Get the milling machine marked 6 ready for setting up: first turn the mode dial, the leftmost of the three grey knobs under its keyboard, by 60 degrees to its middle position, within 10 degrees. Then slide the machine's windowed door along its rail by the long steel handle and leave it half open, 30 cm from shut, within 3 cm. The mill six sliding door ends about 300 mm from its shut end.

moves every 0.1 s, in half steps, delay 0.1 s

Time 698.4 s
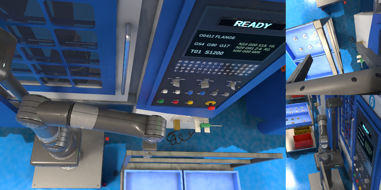C566 R529740296500600499500501600110e431692311

hold
R507496510510504501500
R518492524524508501492
R526488533534512501500
R528486539537512502481
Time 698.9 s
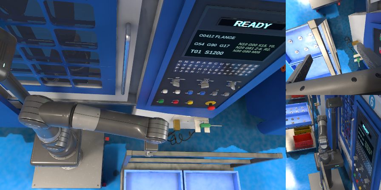C566 R531739299500600509504491599110e432692310

R528484539538512503500
R528484539538512503471
R527484537538512503500
R527484537539512505476
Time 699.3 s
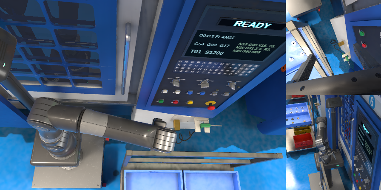C566 R537736307500594535512466593090e439693309

R529484536538512506500
R529482536538512506483
R527480537539510508500
R529482536539510508488
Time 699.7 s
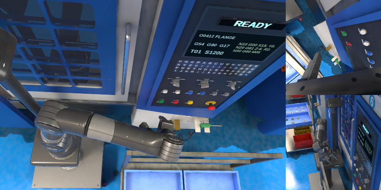C566 R543733315501582558521443580060e446694307

R529482536539510508500
R527480537539510508489
R528480535540508510500
R528480535538508511495
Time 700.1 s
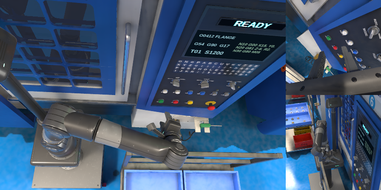C566 R549729322501563577530426560040e451696305

R526480533538506511500
R526478536538506511500
R526478533539506512500
R528480532539506512500
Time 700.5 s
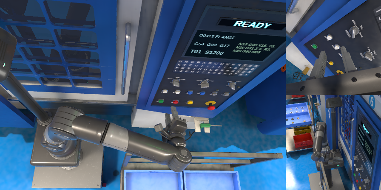C566 R554725329501541591538415538036e457698303

R528480532539504512500
R528478532538502513500
R525478531537502512500
R524480529537502512500
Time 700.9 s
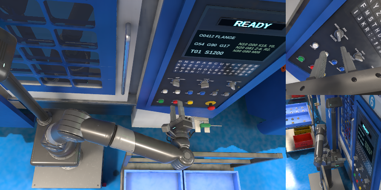C566 R560721335500516599546412514036e462700302

R519484521527502508500
hold
hold
R500500500502500499500
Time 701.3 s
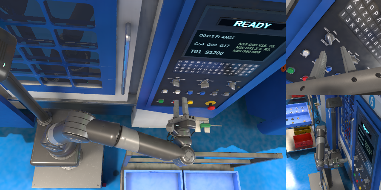C566 R563719339501501600550413500036e466702302

hold
hold
R491502523
R487504545
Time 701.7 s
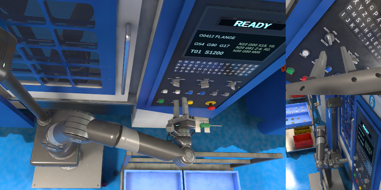C566 R563719339501500600550413499036e466702302

R483506564498498501500
R487506564
R489502560500498500500
R494500549
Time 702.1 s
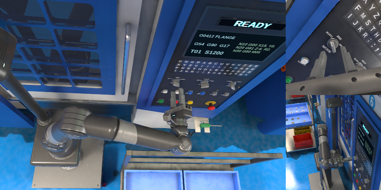C566 R560720351500500600550413500036e463700305

R498502537
R497500528
R498500516
hold
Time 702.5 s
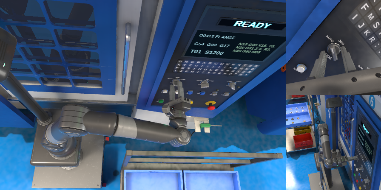C566 R560720358500500600550413500036e462700307

hold
hold
R500500500500500500464
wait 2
R500498500
hold
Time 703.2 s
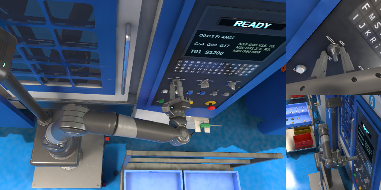C566 R560720359500500600550413500027e462699307

hold
hold
hold
R500502500502500513500
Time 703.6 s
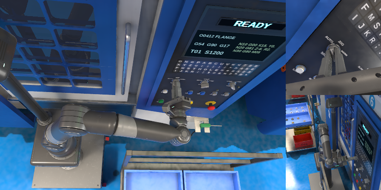C566 R560720359500500600550413500010e462699307

R500502500500498536500
R500502500501498559500
R500502500499498578500
R500502500501498588500
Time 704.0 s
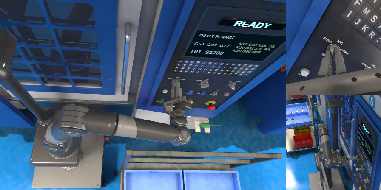C566 R560720359500500600567426501010e462700307

R500502500499498592500
R500502500500498587500
R500502500499500575500
R499502498501500552500
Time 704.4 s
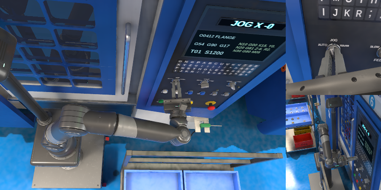C566 R560720359500500600597477500010e462700307

R499502498500500526500
hold
hold
R499502498501500502526
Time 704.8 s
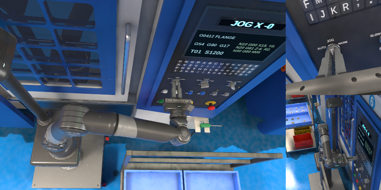C566 R560720359500500600600500500010e462700307

hold
hold
hold
hold
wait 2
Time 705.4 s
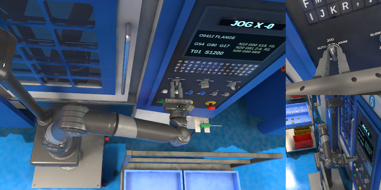C566 R560720358500500600600501500024e462700307

hold
R499500498500500500504
R500500481
R497498459500500500505
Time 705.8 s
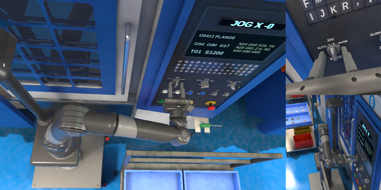C566 R560720358500500600600501500040e462700307

R485496445
R465492444500498500507
R439488454
R417484469499500498504
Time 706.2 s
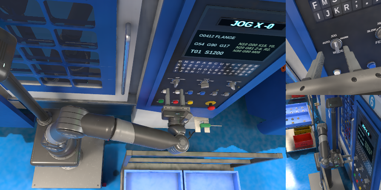C566 R556719349500500600600501500052e460699305

R400480482
R394480491
R389480499
R387480507
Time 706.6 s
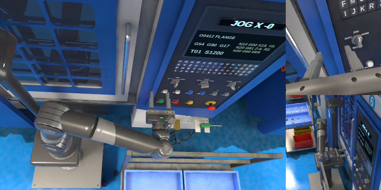C566 R538716345500500600600500500056e443694307

R390480518
R394480529
R408482546
R427486560
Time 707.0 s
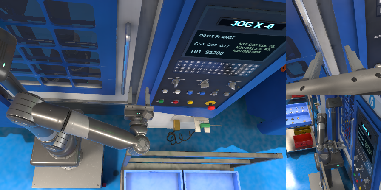C566 R516712348500500600600500500056e421692313

R453492570
R474496573
R488498565
R494498557
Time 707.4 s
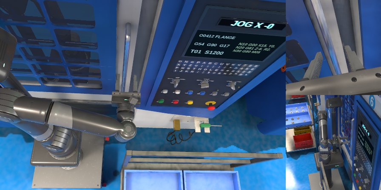C566 R505710361500500600600500500056e408693316

R498498544
R499500534
R500500519
hold
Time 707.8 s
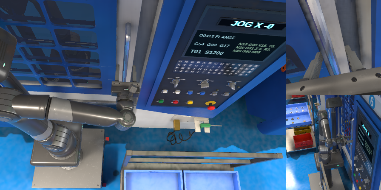C566 R505710371499500600600500501056e406693316

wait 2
R499500498500500500460
R500500500500500500460
R500500500500500500460
hold
R500498500500500500460
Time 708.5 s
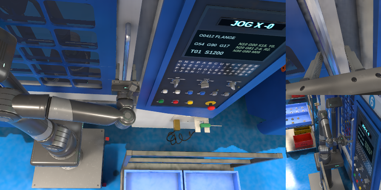C566 R505710372500500600600500500050e406693316

R500498500500500500460
hold
hold
hold
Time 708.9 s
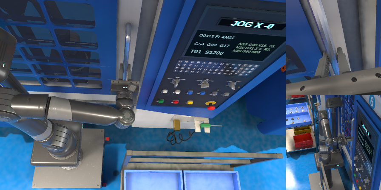C566 R504710372499500600600500501020e406693316

hold
R500500500
R490500499
R473500499
R451500499
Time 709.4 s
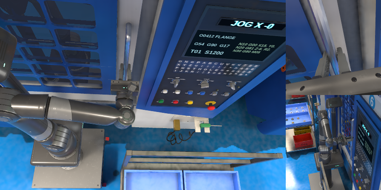C566 R504710372500500600600500501020e405693316

R427500498
R412500498
R400500497
R391500498
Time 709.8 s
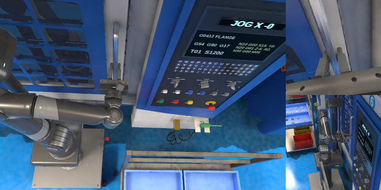C566 R491710372501500600600500499020e394696318

R382498496
R381498497
R380498496e387564510
R382498496e390572511
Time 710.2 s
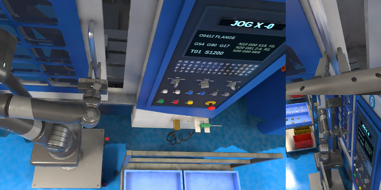C566 R470710372501500600600500499020e373705320

R382498496e393580508
R382498496e398586505
R387498496e407588501
R397498496e419586501
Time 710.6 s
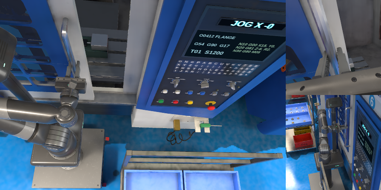C566 R449710372501500600600500499020e352720322

R411498496e436576497
R426498496e450564497
R442498495e463550495
R456498495e473536496
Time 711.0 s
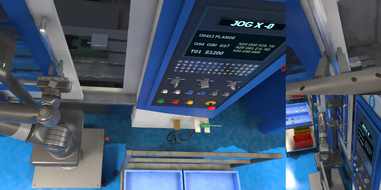C566 R434710372501500600600500499020e338735323

R472498497
R483498497
hold
hold
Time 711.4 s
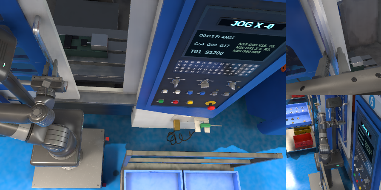C566 R430710372501500600600500499020e335741323

R493498497500498500530
hold
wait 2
R499500498500498500500
hold
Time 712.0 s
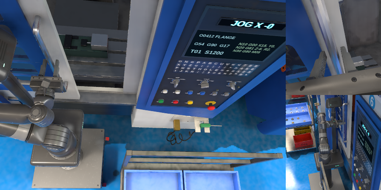C566 R429710371500500600600500500041e334741323

hold
hold
R501498497500500500534
R500498478
R500500457500500500540e501496468
